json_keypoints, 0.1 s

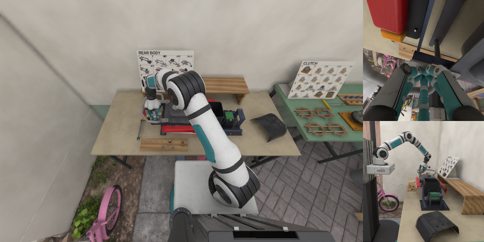R 496 378 198, -38 0 -93, -56 -80 22, 5, tips 0 -12 145, 9 -4 145, 6 7 147, -4 9 147, -10 -3 147. Base. Head 0 57. Camera 12 188 906, 54 0 -84, 0 -100 0
{"arm": {"points": [540.6, 377.9, 309.6, 502.5, 388.1, 195.5, 488.6, 368.2, 201.1], "thumb": [0.0, -12.3, 145.4], "index": [8.5, -4.0, 144.8], "middle": [6.3, 7.3, 146.9], "ring": [-4.2, 8.5, 146.7], "little": [-9.8, -3.1, 146.8]}, "base": [0.0, 0.0, 0.000], "head": [0.001, 0.996]}

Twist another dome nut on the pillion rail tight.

{"arm": {"points": [538.6, 378.0, 305.4, 499.7, 385.4, 191.7, 487.1, 370.7, 196.8], "thumb": [0.0, -10.1, 144.3], "index": [4.2, -1.3, 141.9], "middle": [0.3, 0.4, 141.9], "ring": [0.0, 0.0, 141.8], "little": [-1.0, -0.5, 141.9]}, "base": [0.1, 0.0, 0.000]}
